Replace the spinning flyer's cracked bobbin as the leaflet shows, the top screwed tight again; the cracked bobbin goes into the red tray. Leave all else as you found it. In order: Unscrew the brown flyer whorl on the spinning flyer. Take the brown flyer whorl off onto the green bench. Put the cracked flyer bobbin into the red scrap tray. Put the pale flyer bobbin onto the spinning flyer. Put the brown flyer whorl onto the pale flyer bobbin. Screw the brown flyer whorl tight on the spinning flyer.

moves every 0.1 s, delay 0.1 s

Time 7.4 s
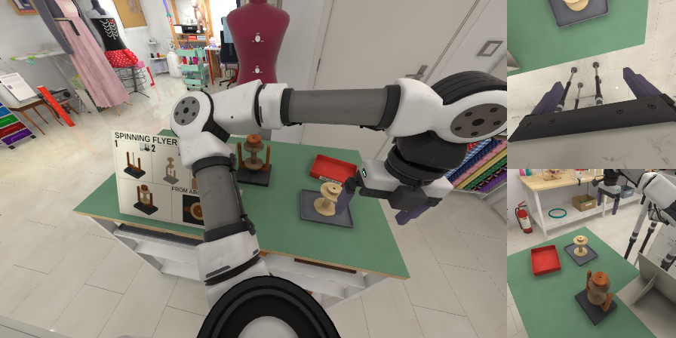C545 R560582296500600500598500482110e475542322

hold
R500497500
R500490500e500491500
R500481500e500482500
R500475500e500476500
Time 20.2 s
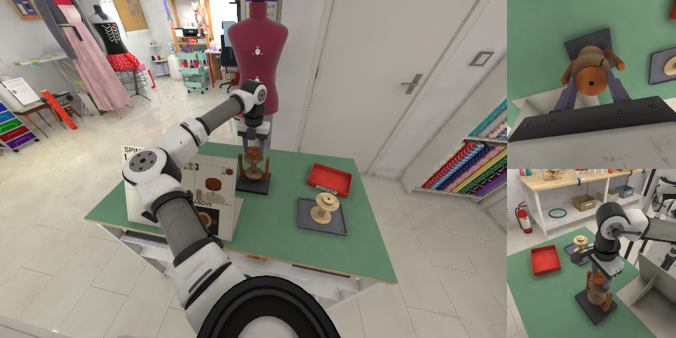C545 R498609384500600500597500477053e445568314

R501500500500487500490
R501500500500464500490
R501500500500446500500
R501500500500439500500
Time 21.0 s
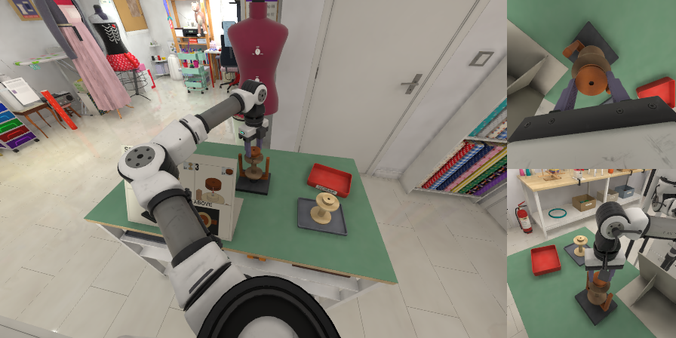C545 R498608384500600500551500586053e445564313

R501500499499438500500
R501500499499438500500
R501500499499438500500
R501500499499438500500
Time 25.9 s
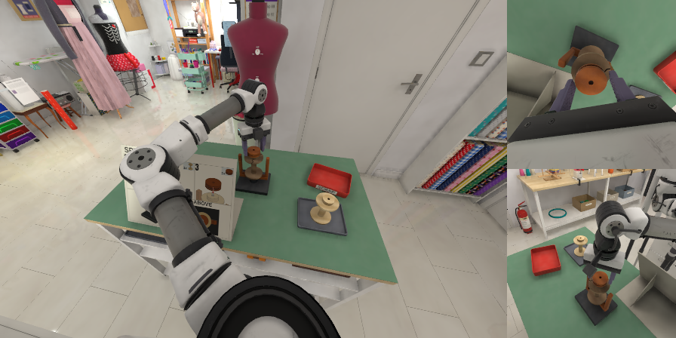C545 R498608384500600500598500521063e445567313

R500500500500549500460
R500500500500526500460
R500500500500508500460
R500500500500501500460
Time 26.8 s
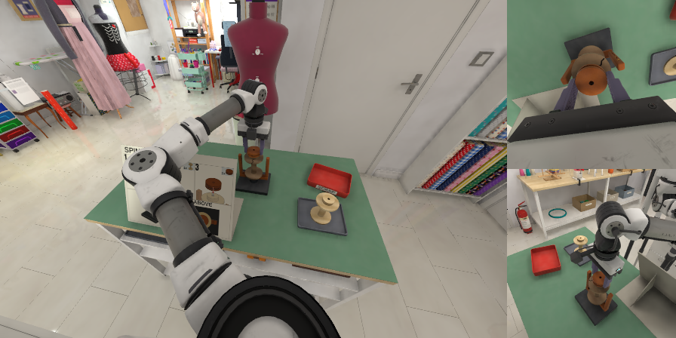C545 R498608384500600500599500487052e445567313

R501500500500439500500
R501500500500438500500
R501500500500438500500
R501500500500438500500
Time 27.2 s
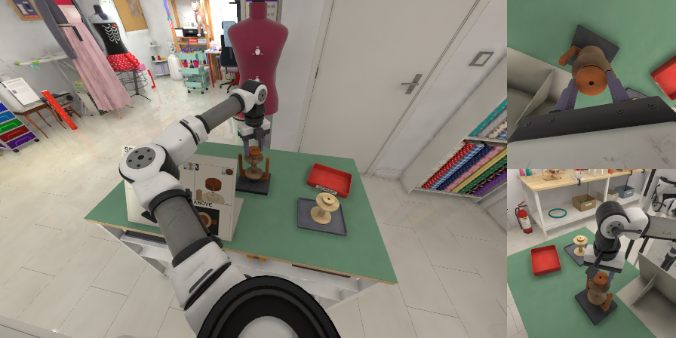C545 R498608384500600500576500565052e445564313

R501500500500438500500
R501500499500438500500
R501500499500438500500
R501500499499438500500
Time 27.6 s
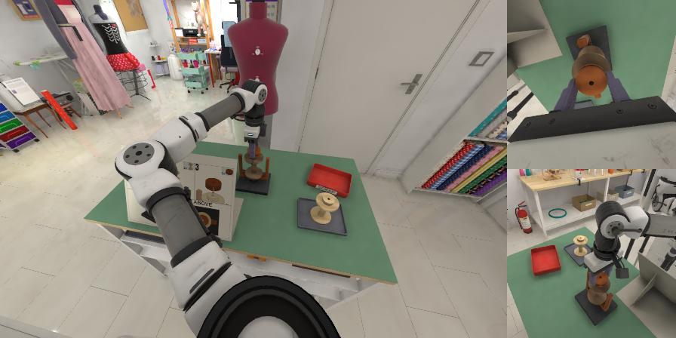C545 R498608384500600500500500600052e446561312

R501500499499439500500
R501500499500439500500
R501500499500438500500
R501500499499438500500
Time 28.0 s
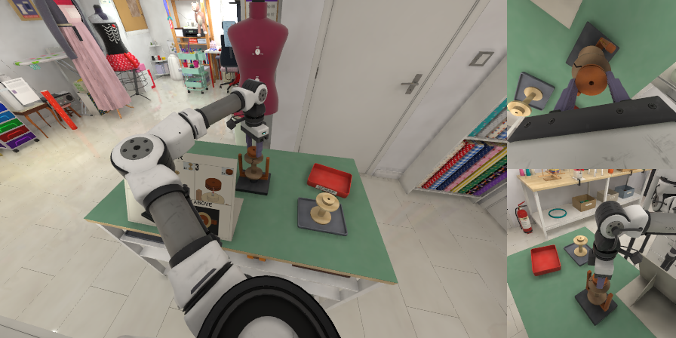C545 R498608384500600501424499565052e446557311

R501500498499438500500
R501501498500439500500
R501501498500439500500
R501501498499438500500
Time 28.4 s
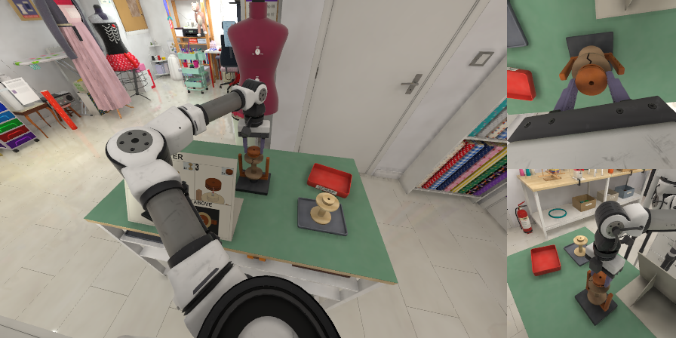C545 R498608384500600501401500485052e447552310

R501501498499438500500e500501500
R502501498499438500500
R502501498499438500500e500501500
R502501498499438500500e499502500
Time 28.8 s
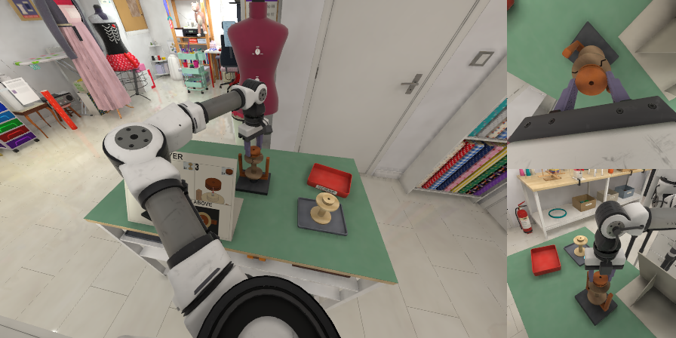C545 R498608384499600500447500415052e448551310

R502501499499439500500
R502501499499452500500
R502501499500474500500
hold
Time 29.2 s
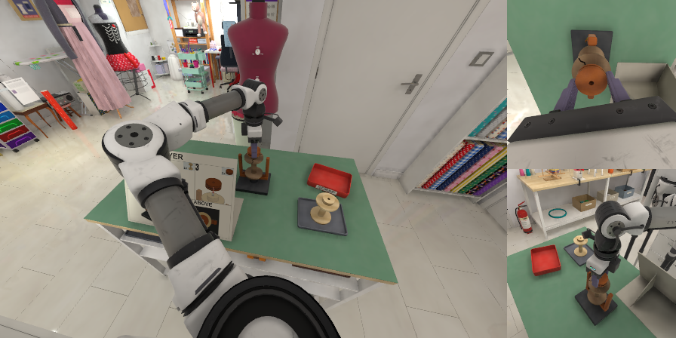C544 R498608384499600500518500402052e448550310

hold
hold
R502501499499500499511
hold
hold
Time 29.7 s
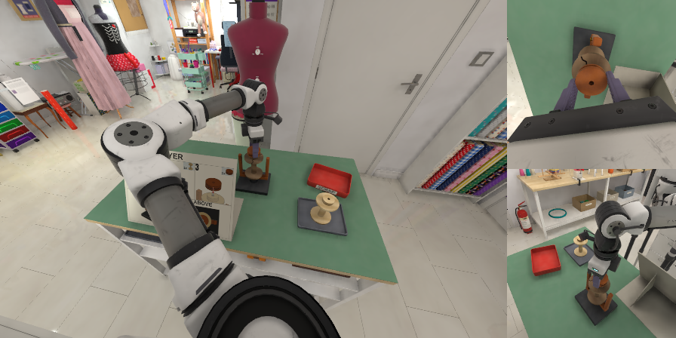C545 R498608384500600500521500402052e448549310

R502501499500501500500
hold
hold
R499499500500513500500
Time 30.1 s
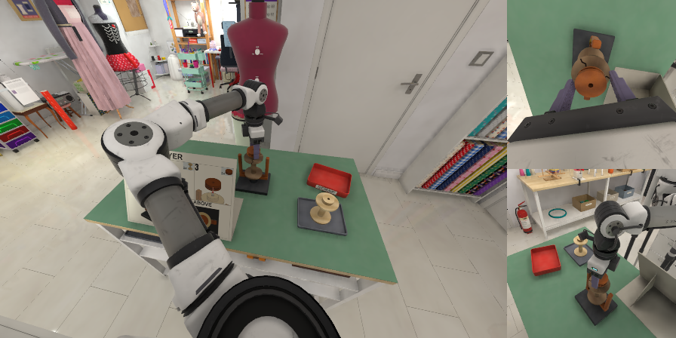C545 R499608384500600500521500402063e448549310

R499500500500536500500
R500500500500554500500
R500500500500561499500
R500500500500562500500e497516504
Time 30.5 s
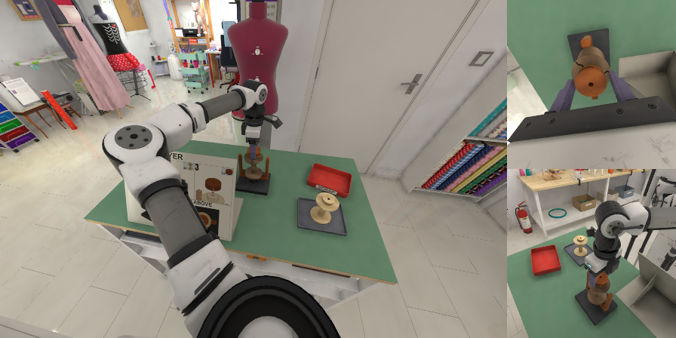C545 R499608384500600500469500405063e447553310

R500500500500562500500
R500500500500562500500
R500500501500561500500
R500500500500561500500
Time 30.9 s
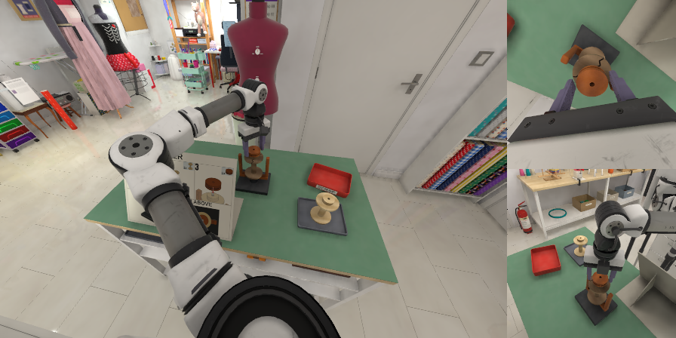C545 R498608384500600500408500462063e446558312

R500501500500562499500
R500501500500562499500
R500500500501562500500
R500500500501561500500
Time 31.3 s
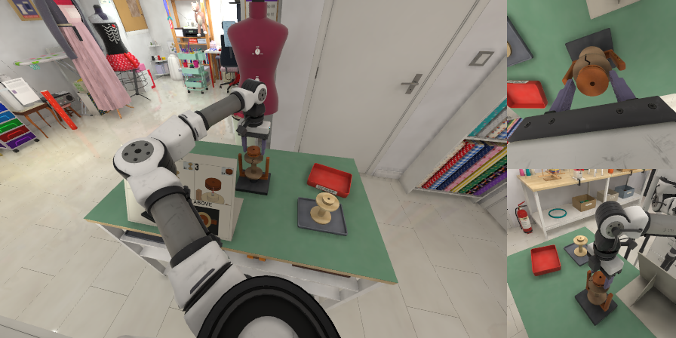C545 R499608384500600500411500545063e445562312

R500500500500561500500
R500500500500562500500
R500500500500562500500
R500500500500562500500
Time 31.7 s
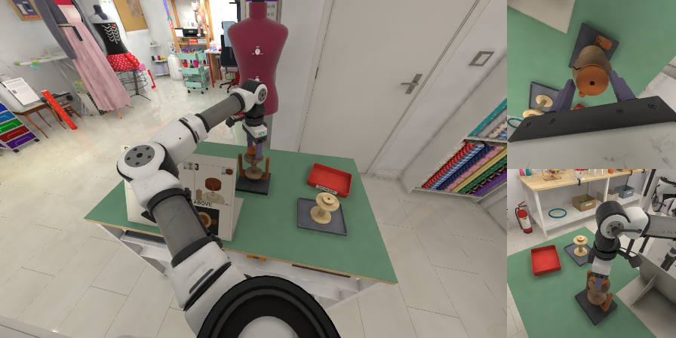C545 R499608384500600500476500597063e445565313

R500500500500561500500
R500500500500562500500
R500500500500562500500
R501500500500562500500e500496499
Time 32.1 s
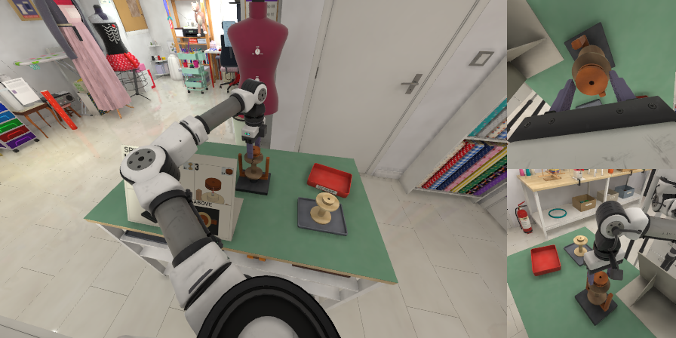C545 R498608384500600500557500582063e445567313

R500501500500561500500
R500500500500561500500
R500501500500562500500
R500500501500549500460
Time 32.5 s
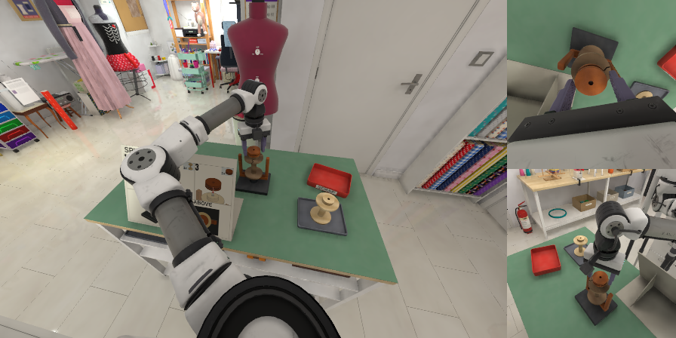C545 R499608384500600500599500511063e445567314

R500500500500526500460
R500500500500508500460
hold
R500500500500500500460
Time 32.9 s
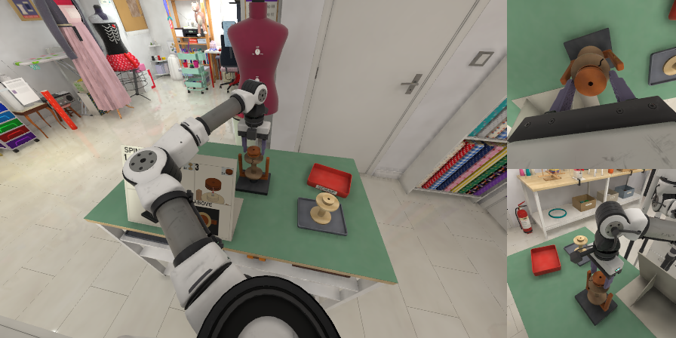C545 R498608384500600500597500476052e445568314

R501500499500500500490
R501500499500487500490
R501500499500464500490
R501500499500446500500
